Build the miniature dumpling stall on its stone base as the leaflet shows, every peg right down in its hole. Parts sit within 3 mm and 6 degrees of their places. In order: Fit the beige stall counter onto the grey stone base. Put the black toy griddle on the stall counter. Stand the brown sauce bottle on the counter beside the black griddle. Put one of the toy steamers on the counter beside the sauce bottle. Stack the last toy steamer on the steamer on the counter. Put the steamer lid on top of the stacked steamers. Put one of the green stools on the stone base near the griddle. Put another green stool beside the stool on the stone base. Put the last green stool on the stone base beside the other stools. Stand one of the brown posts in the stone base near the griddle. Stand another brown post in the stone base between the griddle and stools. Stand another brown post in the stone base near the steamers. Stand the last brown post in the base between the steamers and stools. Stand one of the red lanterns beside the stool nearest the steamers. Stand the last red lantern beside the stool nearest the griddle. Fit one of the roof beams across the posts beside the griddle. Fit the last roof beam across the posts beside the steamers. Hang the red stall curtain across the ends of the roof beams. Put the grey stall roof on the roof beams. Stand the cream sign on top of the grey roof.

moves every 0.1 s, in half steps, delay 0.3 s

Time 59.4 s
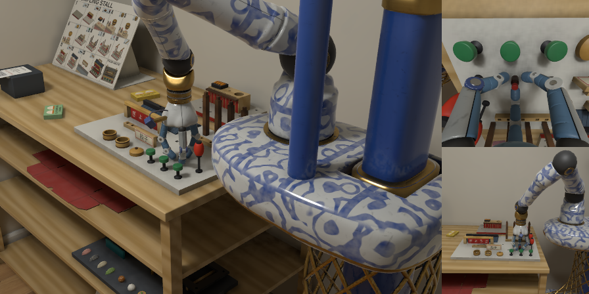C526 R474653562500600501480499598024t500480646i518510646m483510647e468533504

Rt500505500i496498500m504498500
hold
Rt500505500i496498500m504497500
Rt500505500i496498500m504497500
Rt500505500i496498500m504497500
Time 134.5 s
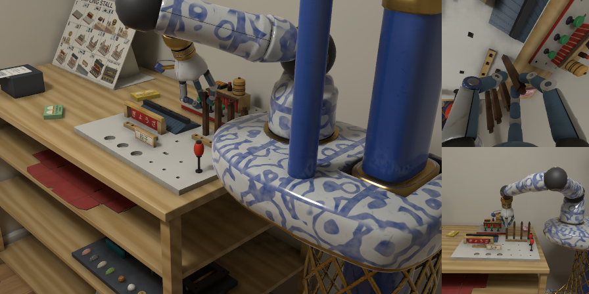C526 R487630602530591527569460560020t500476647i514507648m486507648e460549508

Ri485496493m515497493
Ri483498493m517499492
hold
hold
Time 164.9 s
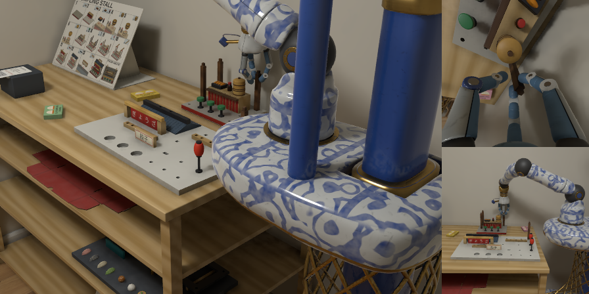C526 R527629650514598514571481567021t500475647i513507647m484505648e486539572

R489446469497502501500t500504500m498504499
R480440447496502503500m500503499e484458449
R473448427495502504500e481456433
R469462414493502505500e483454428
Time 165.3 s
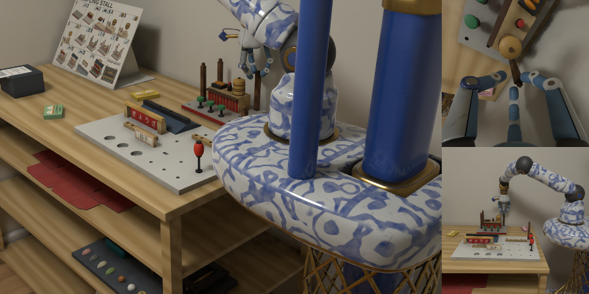C526 R526622648514598514571481567028t500476647i518510647m480509648e486533567

R466474410493502505500e485458425
R465484407493502505500e488462424
R462490404493502505500e491468423
R462494404493500505500e493470422
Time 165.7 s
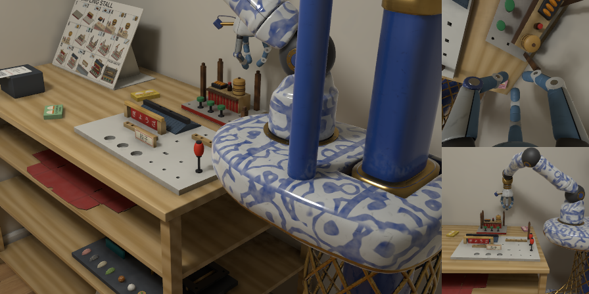C526 R520612631510599511573485567029t500478647i520511647m481511647e482523551

R465498403492502507500e498474422
R465500403490502506500
R463502402491502504500
R464506405493502505500
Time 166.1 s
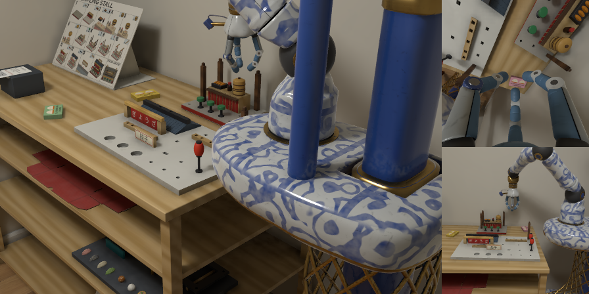C526 R513610613506599508574490567029t500478647i520511647m481511647e481517538

R468512411493502505500
R472516424e502498436
R480522451497500501500e495506461
R490524477
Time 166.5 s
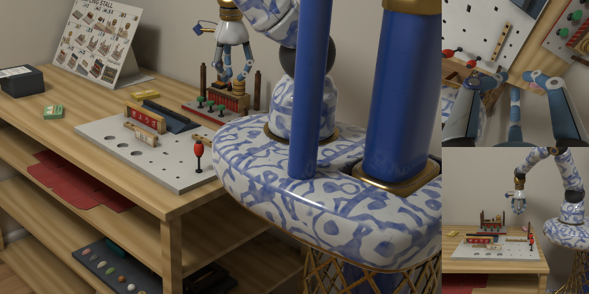C526 R505611592502600503575497566029t500478647i520511647m481511647e483512520

R497514492
hold
R500500500
hold
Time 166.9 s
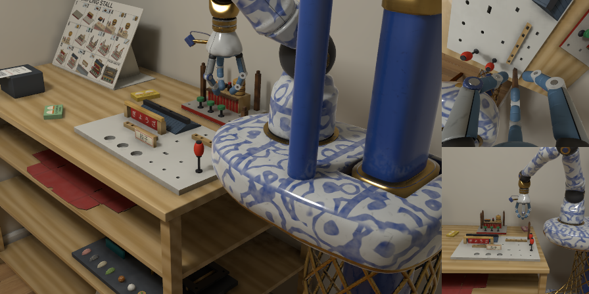C526 R501615580501600501575499566029t500478647i520511647m481511647e483513511

B499500500
B491497500
B479492500
B471488501
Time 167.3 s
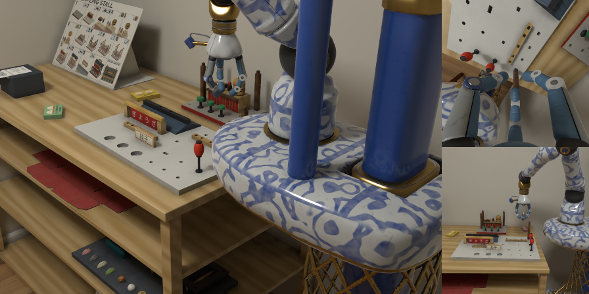C526 R500616580500600501575499566029t500478647i520511647m481511647e483513511

B472488501
B482493500
hold
hold
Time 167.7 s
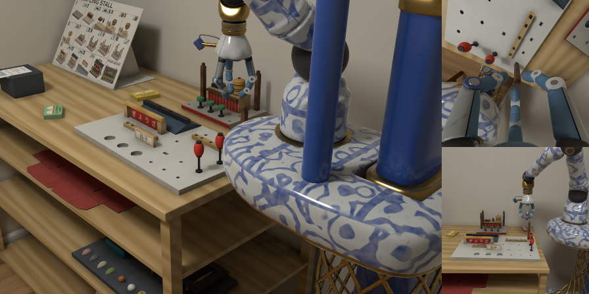C526 R510616576500600501575499566029t500478647i520511647m481511647e493513506

hold
hold
hold
hold
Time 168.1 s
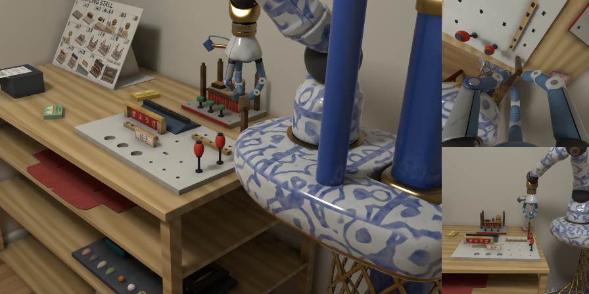C526 R512616574500600501575499566029t500478647i520511647m481511647e495513505

hold
hold
R500506500500498500500
R500514500
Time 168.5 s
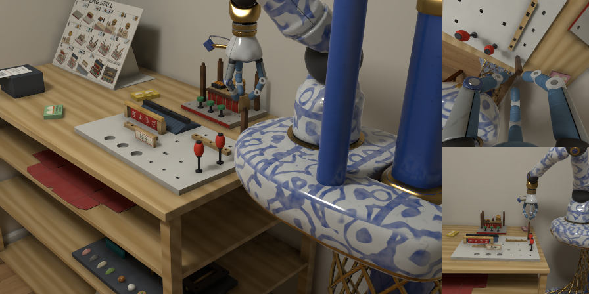C526 R513616574500600501575499566029t500478647i520511647m481511647e495513505

R501522503499498502500
R501528503499498502500
R500530500500498500500
R500530500
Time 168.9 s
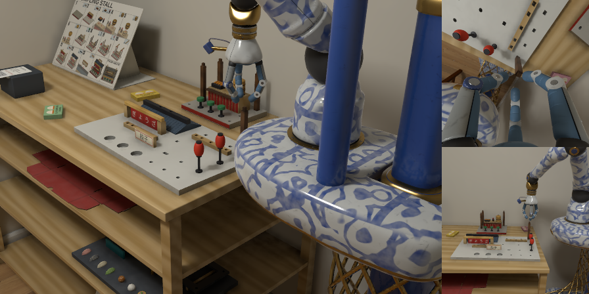C526 R512618574500600501575499567029t500478647i520511647m481511647e494513506

R500532500
R500530500
R500522500
R500516500
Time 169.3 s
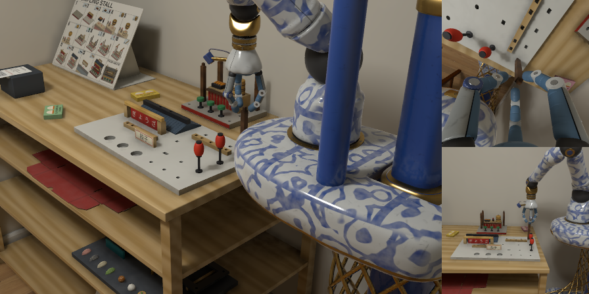C526 R513625575500600500574500567029t500478647i520511647m481511647e493514511

hold
hold
hold
R500500500
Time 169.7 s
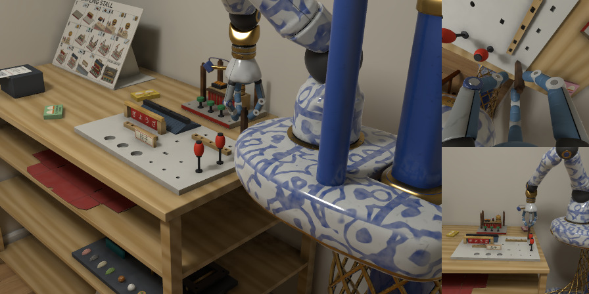C526 R513630575500600500574500567029t500478647i520511647m481511647e491516514

Ri492496499m508495500
Ri491495500
Ri492495500m508496500
hold
Ri493497498m507497498
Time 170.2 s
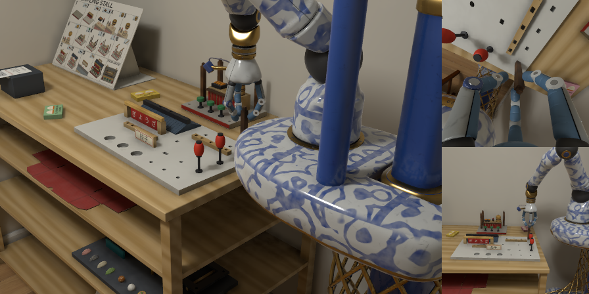C526 R513630575500600501574500567027t500478647i518510647m482510647e491516514

Ri490497497m510497497
Ri488497495m512497496
Ri486497494m514498494
Ri484498492m516498492
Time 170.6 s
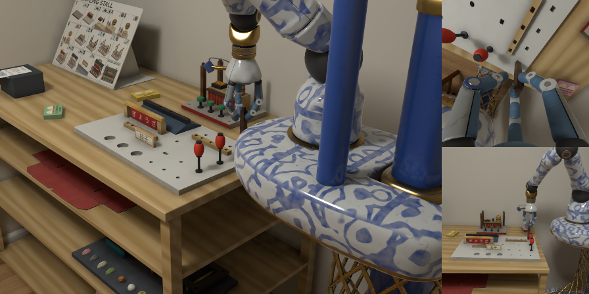C526 R513629575500600501574500567018t500478647i513506648m487506648e491516514

Ri483499492m516500492
hold
hold
R500490500
R500480500
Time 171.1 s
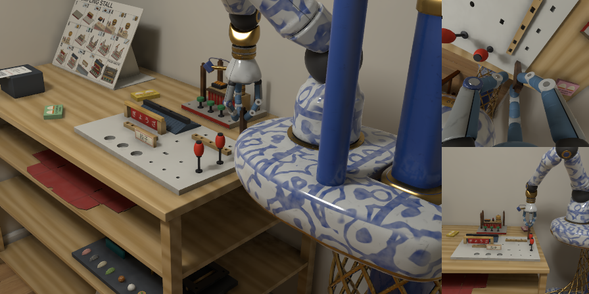C526 R513630575500600501574500567017t500478647i512505648m488505647e491516514

R500468500e508490480
R500456504e511488479
R501442521e514486487
R503434542499500502500e511490506
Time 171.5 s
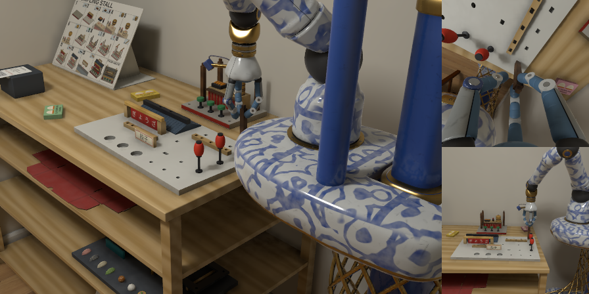C526 R513627575500600501574500567017t500478647i512506648m487506647e492515513

R503446567
R504464588500502500500
R503484598500502500500
R502496600499502502500
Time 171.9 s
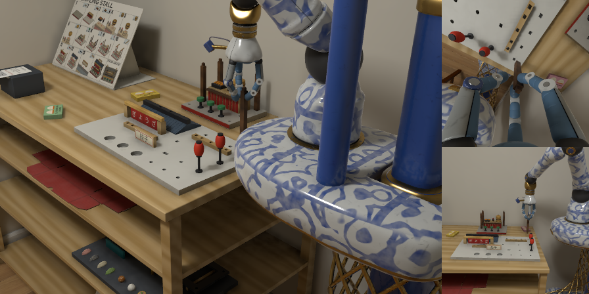C526 R513615579499600501574500567017t500478647i512506648m487506647e495512511

R503506601
R503512601501502503500e498538589
R503516598e500544586
R504520597503502504500e507546585
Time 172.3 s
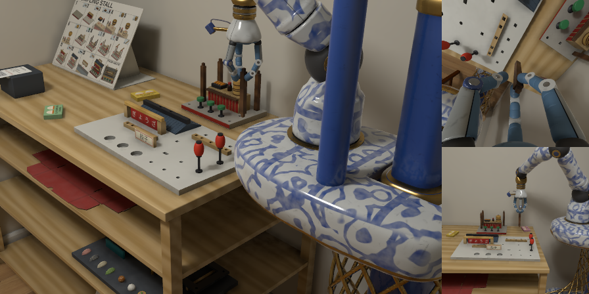C526 R513611602499600499575501566017t500478647i512506648m487506647e493518533

R503526594e513546583
R501532589503500504500e516548576
R501538568
R501538546
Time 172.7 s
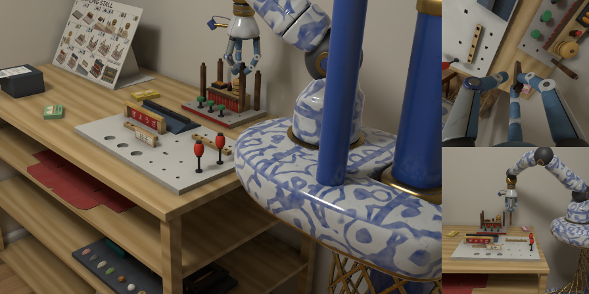C526 R513614621498600499575503566017t500478647i512506648m487506647e494526548

R500532525
R500524509
R499514502
hold
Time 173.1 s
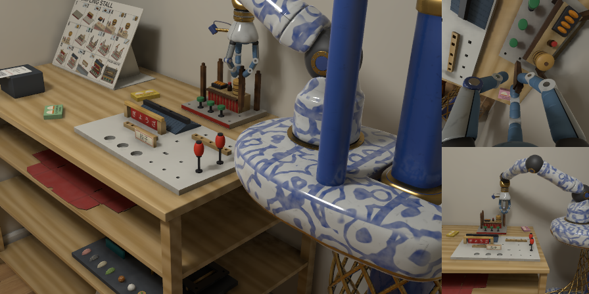C526 R514623637496600499576503565017t500478647i512506648m487506647e497536563

hold
hold
R500500500500502500500
R498502499501506498500
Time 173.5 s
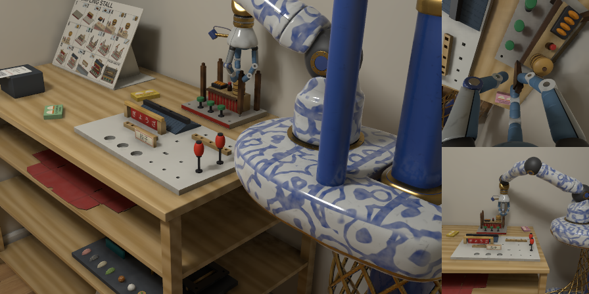C526 R514625638496600500575503566017t500478647i512506648m487506647e497537563

R498504499501506498500
R498506499
R500510500
R500512500
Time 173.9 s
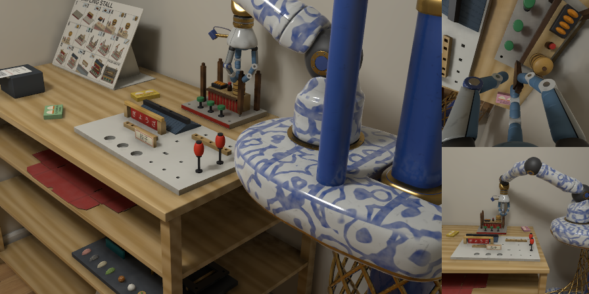C526 R513626638497600500577502563017t500478647i512506648m487506647e496537563

R500512500
R500510500
R500508500
hold
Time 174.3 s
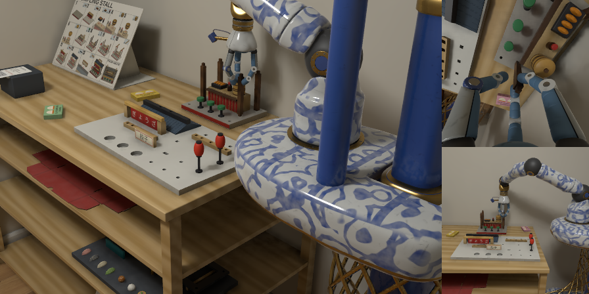C526 R513628638497600500578502563017t500478647i512506648m487506647e496538563

hold
R501500498i499500499m502500499
Ri499500500m501500500
R500498500t500499500i499500500m500501500
Rt500498500i500501500m500501500
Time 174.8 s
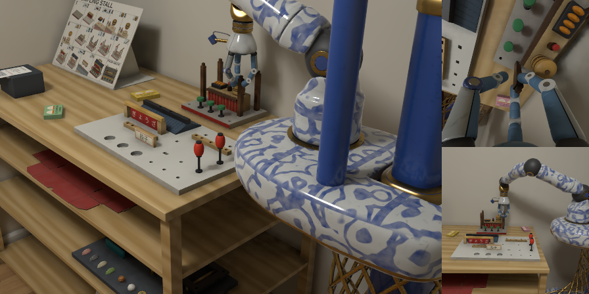C526 R513629638497600500578502563017t500478647i512506647m488506647e496539563

Rt500497500i501501499m499501499
Rt500497500m498501499
R500496500t500495500i505504499m494504499
R500488500i509507500m491506500
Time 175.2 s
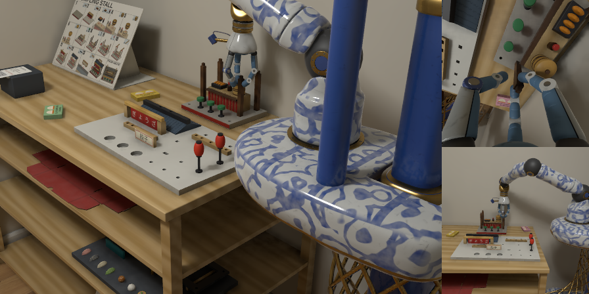C526 R513629637497600500578502563020t500476647i514506648m486507648e496539563

R501474498t500498500i508506500m493505500
R499458493t500501500i504503500m497503500e499484488
R497438480t500503500e496470473
R493428462498500499500t500503500e495456457
